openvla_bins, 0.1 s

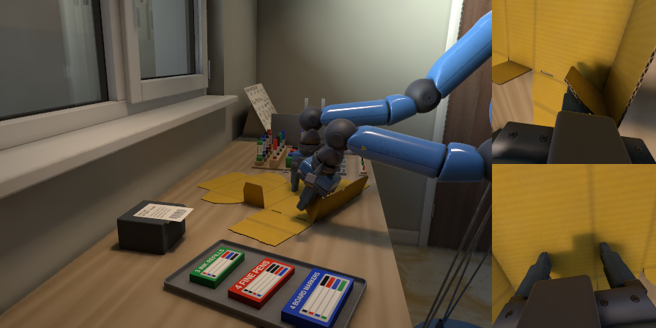R 192 83 1186, -1 96 27, -81 -17 57, 77. L 150 106 995, -30 77 56, 70 58 -42, 0. Base. Camera 414, 1 -96 -27

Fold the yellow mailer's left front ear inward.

128 128 128 128 128 128 212 138 130 132 133 132 125 0 128 128 128
